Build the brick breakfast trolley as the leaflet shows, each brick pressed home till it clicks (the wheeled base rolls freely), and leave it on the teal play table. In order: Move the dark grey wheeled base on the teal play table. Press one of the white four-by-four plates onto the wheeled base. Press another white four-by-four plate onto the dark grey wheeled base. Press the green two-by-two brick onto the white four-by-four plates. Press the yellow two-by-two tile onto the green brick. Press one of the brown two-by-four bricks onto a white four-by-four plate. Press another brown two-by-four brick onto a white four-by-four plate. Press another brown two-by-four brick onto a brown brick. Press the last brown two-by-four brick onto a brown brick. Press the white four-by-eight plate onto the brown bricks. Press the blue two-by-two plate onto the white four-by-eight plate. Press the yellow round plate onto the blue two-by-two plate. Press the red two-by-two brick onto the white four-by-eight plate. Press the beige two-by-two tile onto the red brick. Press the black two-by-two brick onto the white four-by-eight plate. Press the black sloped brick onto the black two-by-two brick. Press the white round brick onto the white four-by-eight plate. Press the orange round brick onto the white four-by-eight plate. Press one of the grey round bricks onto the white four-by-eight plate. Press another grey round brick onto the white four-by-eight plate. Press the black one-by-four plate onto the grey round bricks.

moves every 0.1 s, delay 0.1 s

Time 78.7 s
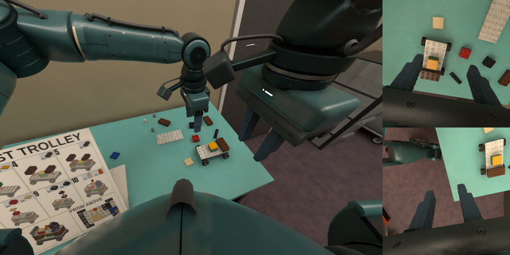C546 R527549284500600500467500595035e601503291 L496572329500600501466499594067e424508301 E497546

L456468493e461487480
L456469493e463489479
L458470493e466492479
L464473494e472494481
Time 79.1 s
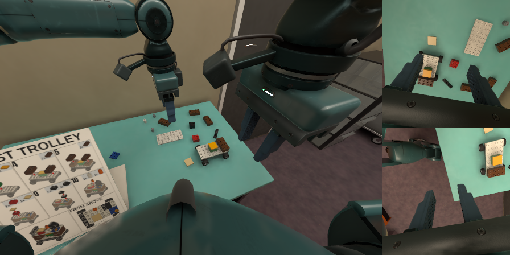C546 R527549284500600500467500595035e601503291 L478559326500600501465499594067e408503292 E497546

L470478496e478496483
L477484497e484497487
L484488498
L491493499
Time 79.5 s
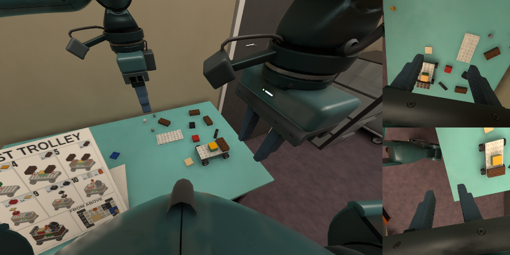C546 R527549284500600500467500595035e601503291 L466550324500600501465500594067e401502287 E497546

hold
hold
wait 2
B500500501
B503500510
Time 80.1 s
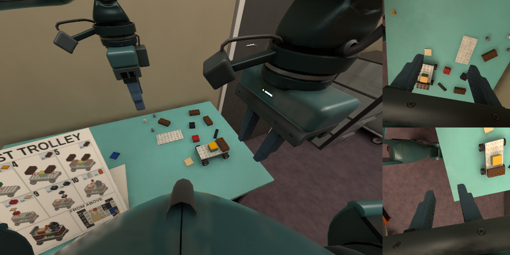C546 R527549284500600500467500595035e601503291 L464549324500600500465500594067e400502286 E497546

B507500526
B512501543
B516501556
B518501563
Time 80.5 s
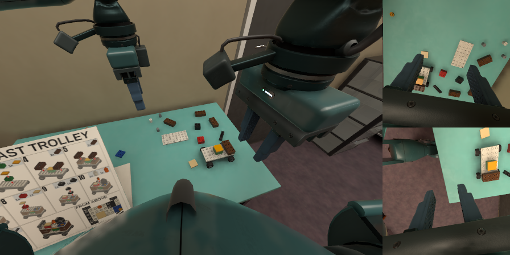C546 R527549284500600500467500595035e599503294 L464549324500600500465500594067e399502285 E497546

B517502564
B515502558
L500500499 B512501545
B508500528
